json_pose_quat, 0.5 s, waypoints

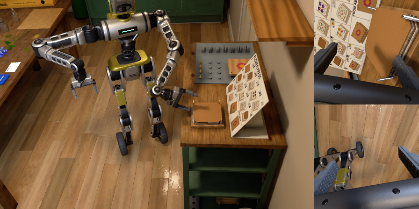R 300 -340 124, 0 0 -100, 0 -100 0, 110. L 606 206 120, 36 85 -38, -15 -35 -93, 102. Base. Camera 1783 -289 1253, -72 18 -67, 31 95 -8
{"right": {"position": [0.300, -0.340, 0.124], "rotation": [0.000, -1.000, 0.000, 0.000], "gripper": 0.110}, "left": {"position": [0.606, 0.206, 0.120], "rotation": [0.546, -0.814, 0.164, -0.111], "gripper": 0.102}, "base": [0.000, 0.000, 0.000]}

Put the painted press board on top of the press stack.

{"right": {"position": [0.299, -0.340, 0.124]}, "left": {"position": [0.604, 0.200, 0.155], "rotation": [0.546, -0.814, 0.164, -0.110]}}
